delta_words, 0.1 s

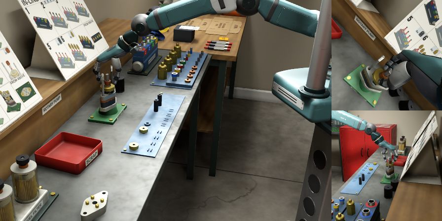R -189 538 1388, -3 100 1, -99 -3 12, 30, tips 15 25 124, 21 70 125, 4 69 125. Base. Camera 1472, 1 42 91, 100 -3 0

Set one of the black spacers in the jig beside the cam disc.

R up 2 tipaway 0 open 1t500499500i500500500m500501500 B500500500
